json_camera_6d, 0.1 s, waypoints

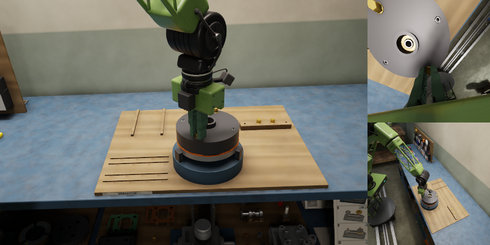R 34 35 735, 4 86 51, 73 33 -60, 11. Base. Camera 538, -4 -86 -51
{"arm": {"position": [0.034, 0.035, 0.735], "rotation": [0.686, -0.395, 0.610, 0.726, 0.328, -0.604], "gripper": 0.011}, "base": [0.000, 0.000, 0.000]}

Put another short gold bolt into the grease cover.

{"arm": {"position": [0.034, 0.035, 0.735], "rotation": [0.989, -0.105, 0.102, 0.141, 0.504, -0.852], "gripper": 0.008}, "base": [0.000, 0.000, 0.000]}
